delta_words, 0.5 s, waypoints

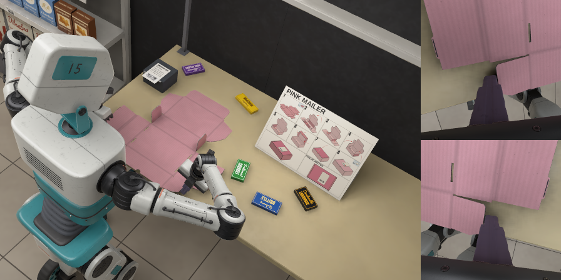R 81 1616 1046, -22 96 15, 79 27 -55, 0. L -255 1617 1283, 22 96 -16, 79 -28 -55, 0. Base. Camera 1635, 9 77 63, 99 -11 0

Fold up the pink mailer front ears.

R left 33 up 39 away 24 tipaway 0 L right 34 up 40 near 23 open 1 B500500500
